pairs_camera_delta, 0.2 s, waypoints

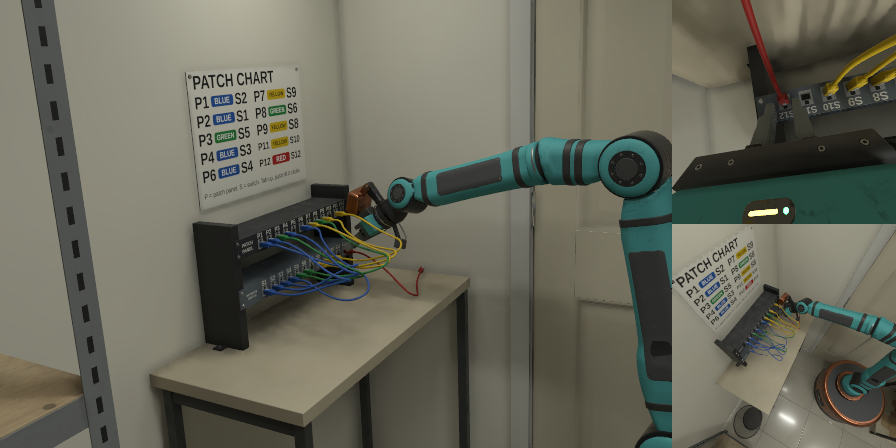R 42 55 1807, -62 56 55, -52 22 -82, 23. Camera 599, -6 -97 -23

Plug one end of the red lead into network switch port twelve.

position x=+32 y=-27 z=+17 rotation rx=+0.0 ry=+0.5 rz=+0.1
